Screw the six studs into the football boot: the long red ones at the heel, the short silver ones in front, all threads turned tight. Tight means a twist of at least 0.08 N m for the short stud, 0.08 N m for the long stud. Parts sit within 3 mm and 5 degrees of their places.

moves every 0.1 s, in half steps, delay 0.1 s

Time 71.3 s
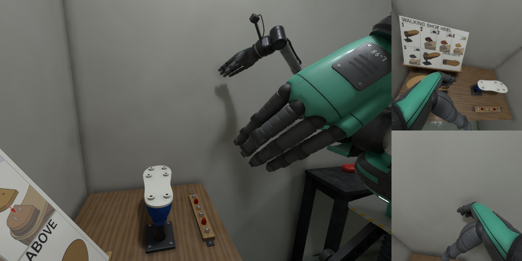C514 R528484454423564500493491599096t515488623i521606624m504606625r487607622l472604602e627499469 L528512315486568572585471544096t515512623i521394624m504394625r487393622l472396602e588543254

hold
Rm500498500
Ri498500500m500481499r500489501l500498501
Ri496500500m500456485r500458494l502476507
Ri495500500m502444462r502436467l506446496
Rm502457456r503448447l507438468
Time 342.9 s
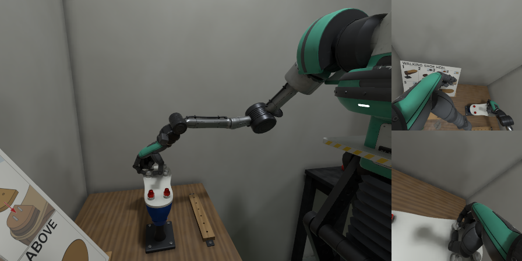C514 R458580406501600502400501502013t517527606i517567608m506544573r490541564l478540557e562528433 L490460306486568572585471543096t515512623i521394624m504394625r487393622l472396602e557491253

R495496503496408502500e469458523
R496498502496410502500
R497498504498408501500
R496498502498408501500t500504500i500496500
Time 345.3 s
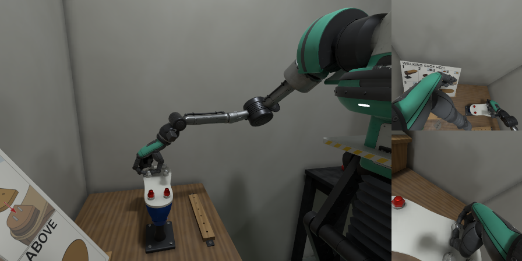C514 R458580406500600501400500498004t518533605i518561607m507544564r490541557l478541552e562526436 L490460306486568572585471543096t515512623i521394624m504394625r487393622l472396602e557491253

R502502499502618499500
R502502499502618499500
R502502499502618499500
R502502499504618498500
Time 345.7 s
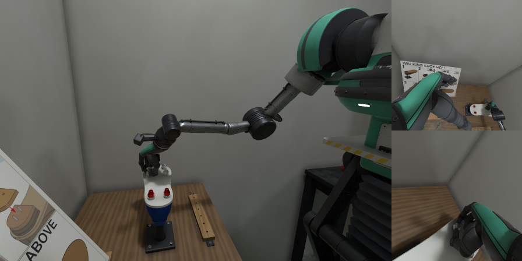C514 R458580406499600500433500574004t518533606i518561607m507544563r490542557l478542551e556533417 L490460306486568572585471543096t515512623i521394624m504394625r487393622l472396602e557491253

R501500497504614498500
R499500498502602499500
R499500498501580497500t501505498i501496498r500501499
R502500499501544497500t501501499i500499499r500500499
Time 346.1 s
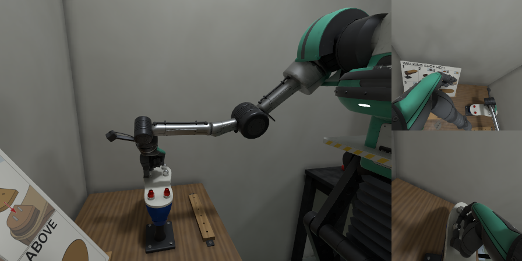C514 R458580406499600501509499600005t517533606i518561607m507544563r490542557l478542551e540524396 L490460306486568572585471543096t515512623i521394624m504394625r487393622l472396602e557491253

R502500499500506500500t501499500i500501500r500499500
R501500502500466500500t500498500i500501500r500499500
R502500504500434500500t500497501i500502500
R502500504499406498500t500496501i500502500e572568574
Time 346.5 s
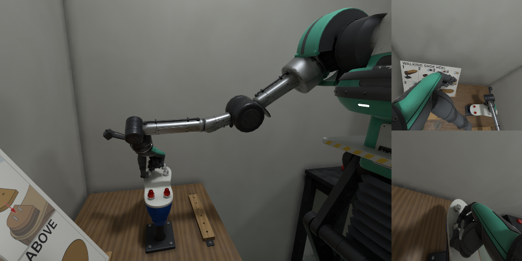C514 R458580406499600501517499599006t517532606i518562607m507544563r490542556l478542551e538521394 L490460306486568572585471543096t515512623i521394624m504394625r487393622l472396602e557491253

R501500502499390498500t500496501i500503500
R503500501500384500500t500497500r500501500
R501500502498382501500m500500502r500500502l500499501e568512607
R501500502498382501500m500500506l501498503
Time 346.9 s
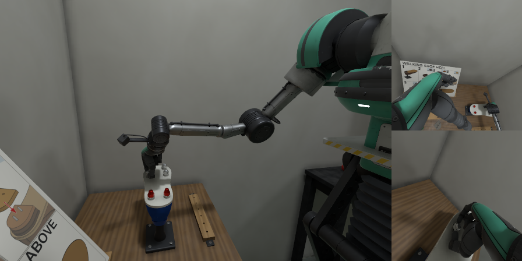C514 R458580406500600501444499583012t518527607i518565607m507544563r490542556l478542551e554533412 L490460306486568572585471543096t515512623i521394624m504394625r487393622l472396602e557491253

R498498501498384501500i500501500r500499506l501497504
R498498501498386501500m500500506r500499504l501499505
R496498502498388501500m500500505
R497498504496398500500m500499505r500500502l500500503
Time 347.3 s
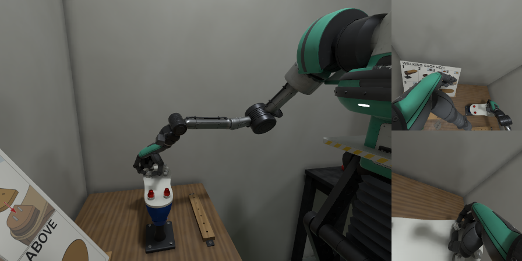C514 R458580406501600502401500511013t518527606i518566607m507544569r490541561l479539555e562529432 L490460306486568572585471543096t515512623i521394624m504394625r487393622l472396602e557491253

R495496503496406500500r500500502
R495496504496410502500i499500500r500500502l500500502e462464509
R495496504496410502500r500500502
R495496503497412499500t500502500i500499500r500500502
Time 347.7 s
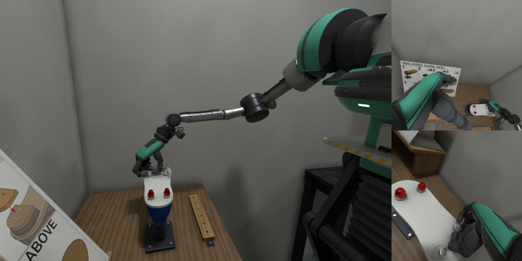C514 R458581406500600503418502442013t518527606i518566607m507543574r490541564l478539558e557520439 L490460306486568572585471543096t515512623i521394624m504394625r487393622l472396602e557491253

R496498497497414499500t500505500i501496501
R496498497498420501500
R499496498498446501500t500504500i500495500
Ri500500499
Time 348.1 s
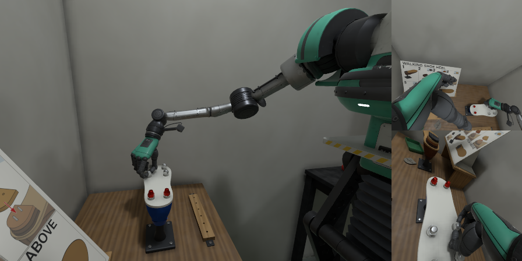C514 R457581407500600502468502405008t518531607i518564608m507543574r490541565l478539559e543515429 L490460306486568572585471544096t515512623i521394624m504394625r487393622l472396602e557491253

R501498502
Rt500498499i500498499
Rt500500498i500494498m500500499r500500499l501500499
R500500500502526499500t500504497i501492497m500500497r500500497l501500497
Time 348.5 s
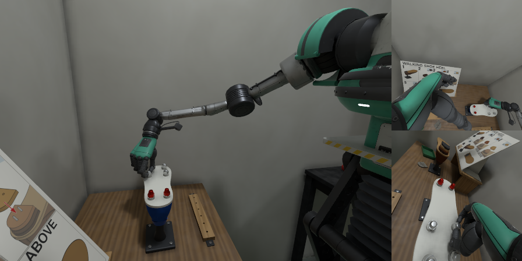C514 R457580407500600502477501403006t518532606i518563607m507543574r490541566l478539559e540513426 L490460306486568572585471543096t515512623i521394624m504394625r487393622l472396602e557491253

R499500503502558499500t501506498i502492497
R503500505501580502500t501506498i502492497m500500497r500500497
R504500505499588503500i501492497m500500497r500500497l501500498
R504500505498590501500m500500497l501500498e561518540
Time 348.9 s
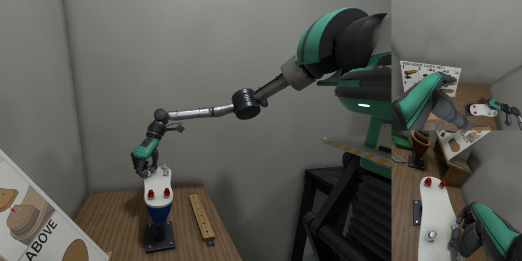C514 R457580406500600503444502417004t518532605i519561607m507543571r490540563l479539557e550517434 L490460305486568572585471543096t515512623i521394624m504394625r487393622l472396602e557491253

R504500503500590500500m500500497r500500497l500500498
R505500502501590502500m500500497l500500498
R504502500501594502500m500500497r500501497l500500498
R504502500500602500500
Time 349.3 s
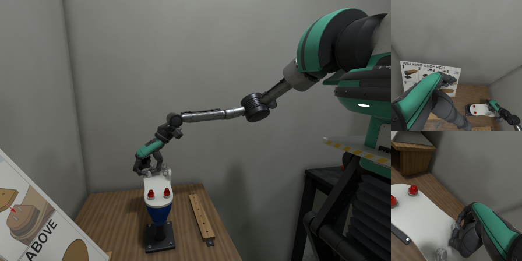C514 R458580406500600502405501469004t518533606i518561608m507543567r490540559l479539554e560521440 L490460306486568572585471543096t515512623i521394624m504394625r487393622l472396602e557491253

R504500500500608500500m500501497r500501498l500501498
R504502498501614502500
R504500498503616501500
R502500499502618499500m500501499r499501499l500501499
